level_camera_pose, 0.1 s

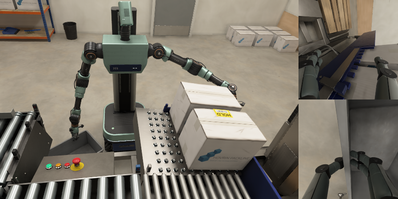R -581 1454 1230, -16 98 -12, 69 2 -73, 2, tips 0 -7 145, 12 12 146, -12 12 146. L 671 956 1042, 1 45 -89, -11 -88 -45, 126, tips 0 75 145, 12 -74 147, -12 -74 147. Camera 1613, 4 62 79, 100 -7 0
R355864558484598488569502427002t500500500i500500500m500500500 L668739510501545411489412455126t500500500i500500500m500500500

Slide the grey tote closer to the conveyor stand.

R355861558483598488569503427006t500497499i500503499m500503499 L668739511
